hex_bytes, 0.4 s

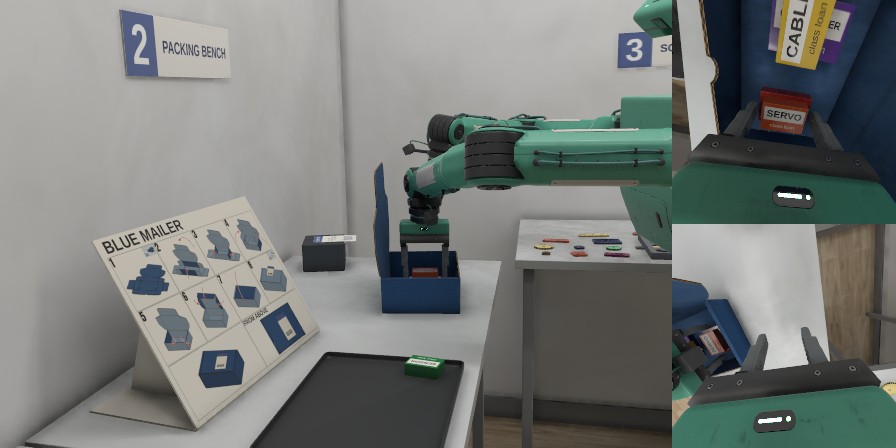R 233 297 1705, -18 98 3, 33 3 95, 50. L 189 406 1511, 0 100 0, -99 0 14, 78. Base. Camera 449, -1 19 98, 100 4 0

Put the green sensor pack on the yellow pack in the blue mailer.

8008008008008008008C48098076C28008008004AE800800800
